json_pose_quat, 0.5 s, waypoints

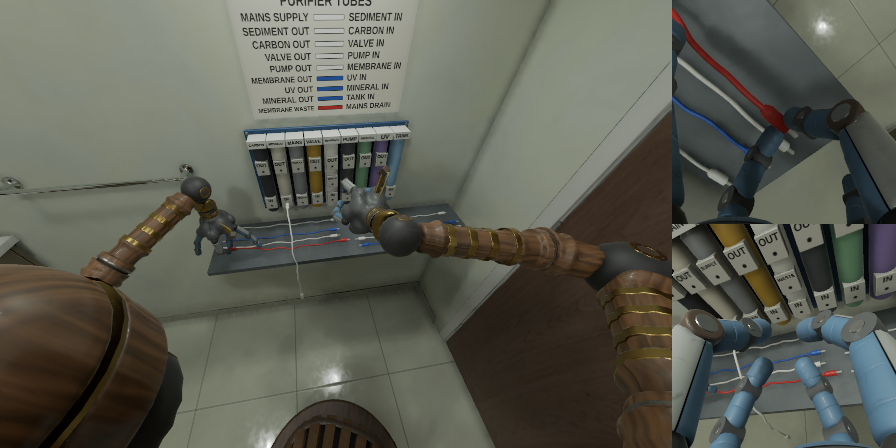R 658 126 1160, 78 51 -36, -9 -49 -87, 40, tips 0 -30 179, 30 0 179, 0 30 179, -30 0 179. L 557 583 897, 1 -2 -100, -91 -40 0, 8, tips 0 13 177, 117 0 177, 0 -14 177, -116 0 177. Base. Head 15 44. Camera 116 25 1586, 69 19 -70, 26 -97 0
{"right": {"position": [0.658, 0.126, 1.160], "rotation": [0.439, -0.786, 0.252, -0.354], "gripper": 0.040, "thumb": [0.000, -0.030, 0.179], "index": [0.030, 0.000, 0.179], "middle": [0.000, 0.030, 0.179], "ring": [-0.030, 0.000, 0.179]}, "left": {"position": [0.557, 0.583, 0.897], "rotation": [0.008, 0.838, -0.545, 0.008], "gripper": 0.008, "thumb": [0.000, 0.013, 0.177], "index": [0.117, 0.000, 0.177], "middle": [0.000, -0.014, 0.177], "ring": [-0.116, 0.000, 0.177]}, "base": [0.000, 0.000, 0.000], "head": [0.263, 0.766]}

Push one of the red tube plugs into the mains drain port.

{"right": {"position": [0.657, 0.126, 1.160]}, "left": {"position": [0.538, 0.520, 1.083], "rotation": [0.071, 0.726, -0.659, 0.184], "gripper": 0.000, "thumb": [0.000, -0.003, 0.166], "index": [0.116, 0.000, 0.177], "middle": [0.000, 0.011, 0.161]}, "head": [0.261, 0.767]}
